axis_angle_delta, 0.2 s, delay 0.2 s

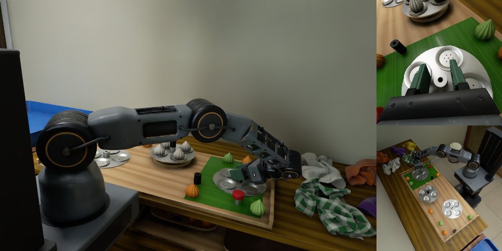R 485 -329 47, 26 84 -48, 95 -30 0, 42. Base. Camera -344 -404 466, 91 30 -30, 33 -94 7

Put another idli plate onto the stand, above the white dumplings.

position: 0.0 0.1 0.0; gripper: 0.2
base: 0.0 0.0 0.0
